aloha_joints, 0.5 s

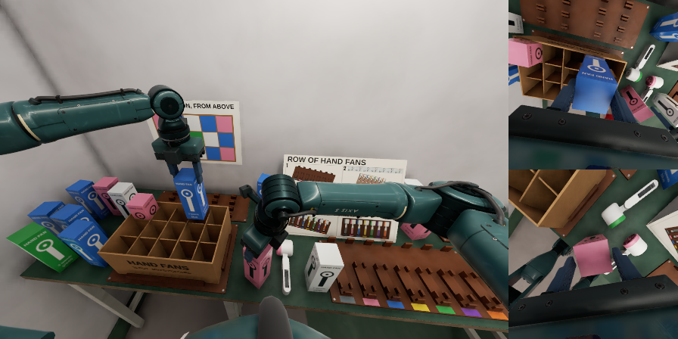R joints 78 20 -86 118 -108 85 40, 351 18 165, 12 17 -98, 83 -55 0, 64. L joints 108 47 -101 98 102 -90 49, 476 228 271, 0 0 -100, -1 -100 0, 55. Torso joints 419. Base. Head 5 36. Camera 116 8 577, 81 7 -59, 9 -100 0
[1.879, 0.824, -1.764, 1.706, 1.781, -1.578, 0.852, 0.50, 1.361, 0.353, -1.508, 2.051, -1.887, 1.490, 0.700, 0.59, 0.419, 0.000, 0.000, 0.000, 0.087, 0.630]

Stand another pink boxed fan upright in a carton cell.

[1.773, 0.829, -1.793, 1.721, 1.694, -1.479, 0.862, 0.47, 1.324, 0.355, -1.544, 2.037, -1.939, 1.458, 0.693, 0.50, 0.419, 0.000, 0.000, 0.000, 0.088, 0.630]
